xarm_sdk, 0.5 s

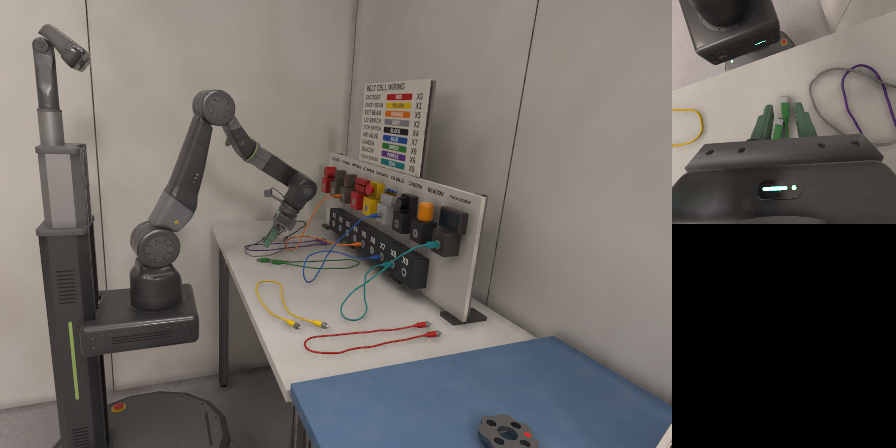R 410 65 892, -49 12 -86, 25 97 0, 30. Base. Camera 71 -1287 1328, 39 89 -25, 92 -38 7
arm.set_servo_cartesian([410.0, 64.6, 891.9, -179.8, -30.3, 165.3])
arm.set_gripper_position(231)
base.move(0.0, 0.0, 0.0)

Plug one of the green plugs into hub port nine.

arm.set_servo_cartesian([391.5, 69.1, 855.2, -179.9, -29.9, 165.4])
arm.set_gripper_position(185)
